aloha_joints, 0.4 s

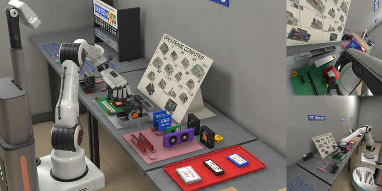R joints -48 21 93 -65 102 92, 501 303 837, 0 0 -100, 39 -92 0, 22, tips 24 36 155, 24 97 157, 9 62 105, -14 58 93, -31 57 82. Torso joints 326. Base. Camera -586 -1582 1888, 50 76 -42, 83 -55 0
[-0.846, 0.372, 1.621, -1.131, 1.781, 1.613, 0.16, 0.024, 0.036, 0.155, 0.024, 0.097, 0.157, 0.009, 0.062, 0.105, -0.014, 0.058, 0.093, -0.031, 0.057, 0.082, 0.326, 0.000, 0.000, 0.000]

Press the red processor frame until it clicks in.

[-0.846, 0.376, 1.625, -1.127, 1.771, 1.622, 0.16, 0.024, 0.036, 0.154, 0.024, 0.096, 0.156, 0.008, 0.062, 0.105, -0.014, 0.058, 0.093, -0.030, 0.056, 0.084, 0.326, 0.000, 0.000, 0.000]
